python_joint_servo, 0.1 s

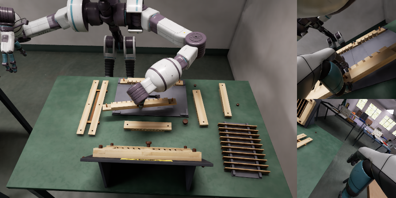R joints 31 69 37 134 77 -100 30, 502 -459 279, 0 0 -100, 100 0 0, 119, tips 21 -14 152, 30 130 154, 6 130 155. L joints 124 49 -98 95 124 -103 -121, 632 251 102, -1 -2 -100, 98 19 -2, 34, tips 21 -30 153, 34 -84 154, 9 -85 154. Torso joints 383. Base. Camera 1402 344 1055, -64 -4 -76, -5 100 0
right.servo_j([0.538, 1.207, 0.651, 2.333, 1.336, -1.743, 0.519])
right.gripper.move(0.119)
right.move_thumb(0.021, -0.014, 0.152)
right.move_index(0.030, 0.130, 0.154)
right.move_middle(0.006, 0.130, 0.155)
left.servo_j([2.165, 0.854, -1.718, 1.665, 2.167, -1.804, -2.113])
left.gripper.move(0.034)
left.move_thumb(0.021, -0.030, 0.153)
left.move_index(0.034, -0.084, 0.154)
left.move_middle(0.009, -0.085, 0.154)
torso.move(0.383)
base.move(0.000, 0.000, 0.000)

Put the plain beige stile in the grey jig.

right.servo_j([0.544, 1.216, 0.652, 2.331, 1.343, -1.744, 0.522])
right.move_thumb(0.021, -0.013, 0.152)
left.servo_j([2.176, 0.918, -1.745, 1.707, 2.098, -1.878, -2.252])
left.gripper.move(0.019)
left.move_thumb(0.024, -0.065, 0.141)
left.move_index(0.032, -0.066, 0.149)
left.move_middle(0.008, -0.067, 0.147)
torso.move(0.379)
